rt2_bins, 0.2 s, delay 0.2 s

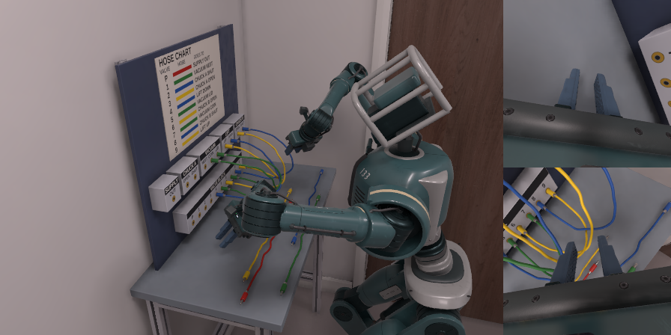R 390 -210 1029, 52 -43 -73, -67 -74 -4, 31. L 519 160 876, 60 22 -77, 67 -66 34, 23. Base. Camera 69 1068 1618, 32 -84 -44, -94 -33 -5

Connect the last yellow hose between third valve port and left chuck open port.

0 118 121 95 127 129 103 184 112 141 126 138 137 154 203 128 128 128
